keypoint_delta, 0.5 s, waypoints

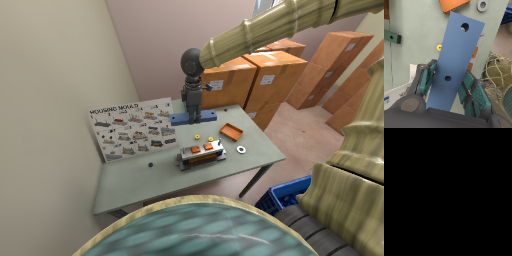R 6 388 452, 1 100 0, 18 0 -98, 56. Base. Head -13 46. Camera 624, 0 72 69, 100 0 0

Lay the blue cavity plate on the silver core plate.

R527562458496501488505501508 B500500500
